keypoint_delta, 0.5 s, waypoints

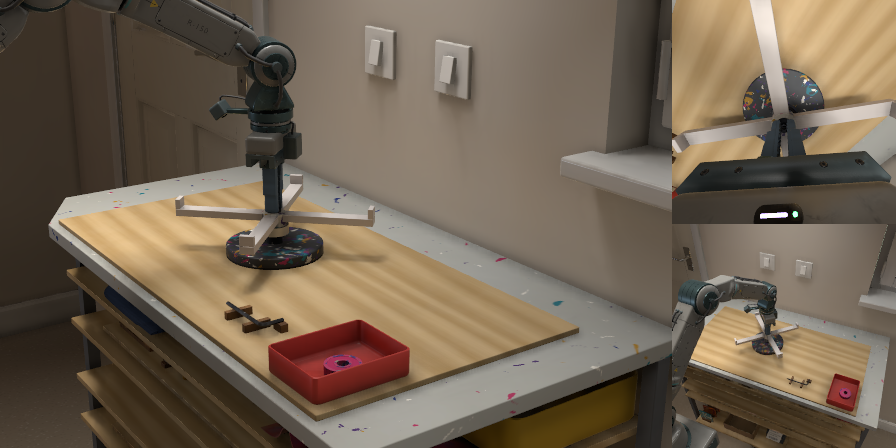R -102 507 1576, 0 100 1, 27 -1 96, 9. Camera 599, 0 33 95, 100 1 0

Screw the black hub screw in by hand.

R500501500483500523516500474
